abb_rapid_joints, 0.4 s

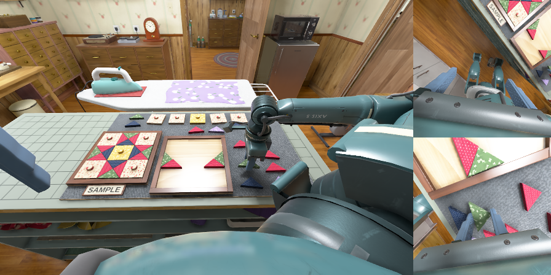R joints 106 94 -118 135 -100 82 -8, 283 -356 49, 0 -1 -100, 77 -64 1, 36. L joints 146 37 -100 120 -40 90 -101, 269 106 332, 0 0 -100, 0 -100 0, 110. Torso joints 397. Base. Head -35 43. Camera 97 -48 470, 60 -42 -68, -58 -82 0
T_ROB_R: MoveAbsJ [105.6,93.8,-118.0,135.0,-99.9,82.1,-7.7], vmax, fine, tool0;
T_ROB_R: g_MoveTo 36.3;
T_ROB_L: MoveAbsJ [145.6,36.7,-100.2,120.2,-40.1,89.9,-100.6], vmax, fine, tool0;
T_ROB_L: g_MoveTo 110.0;
Set_torso [397.0];
Set_base [0.0,0.0,0.0];
Set_head [-35.2,43.0];

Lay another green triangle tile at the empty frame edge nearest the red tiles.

T_ROB_R: MoveAbsJ [105.5,78.3,-113.7,135.5,-94.0,82.0,4.9], vmax, fine, tool0;
T_ROB_R: g_MoveTo 33.2;
T_ROB_L: MoveAbsJ [145.5,36.7,-100.2,120.2,-40.2,89.9,-100.6], vmax, fine, tool0;
Set_head [-35.0,43.0];
